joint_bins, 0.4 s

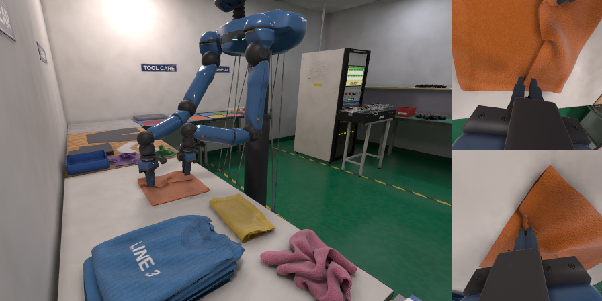R joints -27 38 39 0 -78 72, 573 40 803, -1 0 -100, -71 -71 0, 5. L joints -12 -3 106 15 -100 15, 408 87 845, 0 -26 -97, 0 -97 26, 14. Torso joints 727. Base. Camera 819 1080 1278, -52 -80 -29, -84 55 -1

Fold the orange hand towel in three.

128 128 128 128 128 128 17 108 126 110 126 153 142 37 128 128 128 128
